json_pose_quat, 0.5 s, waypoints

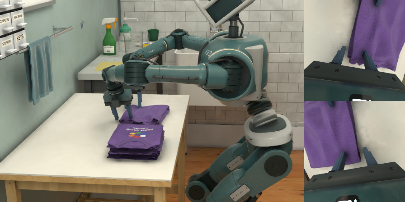R 458 -168 783, -7 31 -95, 99 -9 -10, 52. L 472 -25 783, -14 -30 -94, -99 10 11, 52. Base. Camera 89 1783 1406, 14 -95 -29, -99 -14 -2
{"right": {"position": [0.458, -0.168, 0.783], "rotation": [0.139, -0.734, -0.660, -0.080], "gripper": 0.052}, "left": {"position": [0.472, -0.025, 0.783], "rotation": [0.155, 0.667, -0.726, 0.064], "gripper": 0.052}, "base": [0.000, 0.000, 0.000]}

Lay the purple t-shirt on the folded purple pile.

{"right": {"position": [0.457, -0.166, 0.777], "rotation": [0.141, -0.734, -0.659, -0.084]}, "left": {"position": [0.470, -0.027, 0.773], "rotation": [0.151, 0.667, -0.726, 0.062]}}
